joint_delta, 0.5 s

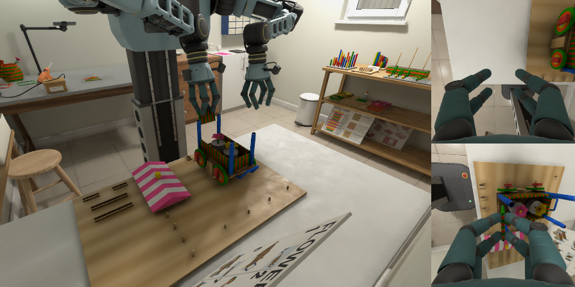R joints 96 16 -113 129 -113 77 -62, 310 -14 182, 26 -1 -97, 97 -1 26, 1, tips 19 -9 130, 19 9 131, -19 9 130, -19 -9 130. L joints 61 69 -88 142 -125 80 -15, 325 200 161, 17 -1 -99, -1 -100 0, 38, tips 19 27 131, 19 -27 131, -19 -27 131, -19 27 131. Torso joints 798. Base. Camera 829 -360 429, -69 51 -51, 59 80 0

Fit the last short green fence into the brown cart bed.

R432472424449398458525499t500507497i500487494m500488494r500512494 L500501500500500499500500t500499500i500500500m500501500r500500500 B500500500
